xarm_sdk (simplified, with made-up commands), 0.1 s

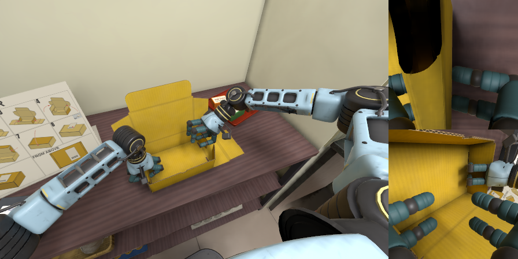R 462 -187 102, 1 75 -66, 1 66 75, 40, tips 19 -28 113, 19 28 112, -19 28 113, -19 -29 113. L 463 9 -5, 1 -1 -100, 2 100 -1, 4, tips 18 4 104, 19 -17 104, -19 -17 104, -19 3 100. Base. Camera 120 -34 575, 61 -28 -74, -42 -91 0
right.set_servo_cartesian([461.7, -187.0, 102.1, 131.1, 0.0, 179.0])
right.set_gripper_position(305)
right.move_thumb(18.6, -28.4, 112.6)
right.move_index(18.6, 27.9, 112.2)
right.move_middle(-18.6, 27.8, 112.8)
right.move_ring(-18.6, -28.5, 112.8)
left.set_servo_cartesian([463.3, 8.8, -5.0, -179.3, 0.5, 179.1])
left.set_gripper_position(34)
left.move_thumb(18.5, 4.1, 103.7)
left.move_index(18.6, -16.6, 103.7)
left.move_middle(-18.6, -16.6, 104.2)
left.move_ring(-18.6, 3.3, 99.9)
base.move(0.0, 0.0, 0.0)

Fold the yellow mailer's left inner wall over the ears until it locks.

right.set_servo_cartesian([463.3, -187.2, 101.4, 131.1, -0.1, 179.0])
right.move_thumb(18.6, -28.4, 112.7)
right.move_index(18.6, 28.0, 112.1)
right.move_middle(-18.6, 27.9, 112.7)
right.move_ring(-18.6, -28.2, 112.7)
left.set_servo_cartesian([462.4, 9.7, -19.9, -180.0, -0.1, 178.9])
left.set_gripper_position(55)
left.move_thumb(18.5, 6.0, 106.7)
left.move_index(18.6, -18.6, 106.7)
left.move_middle(-18.6, -17.4, 106.2)
left.move_ring(-18.6, 5.3, 105.9)
